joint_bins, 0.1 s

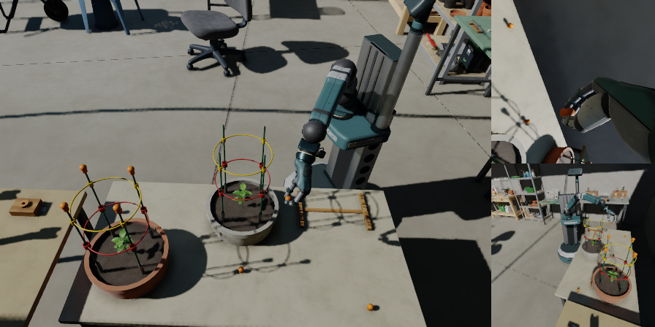R joints -48 38 63 32 -44, 568 540 995, 51 -7 -86, 15 99 1, 12, tips 15 32 125, 24 59 126, 6 60 125. Torso joints 485. Base. Camera 940 1200 1911, -22 -67 -71, -96 29 2

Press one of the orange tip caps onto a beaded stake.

132 124 123 137 130 0 128 128 128 128 128 128 128 128 128 128 128 128 128
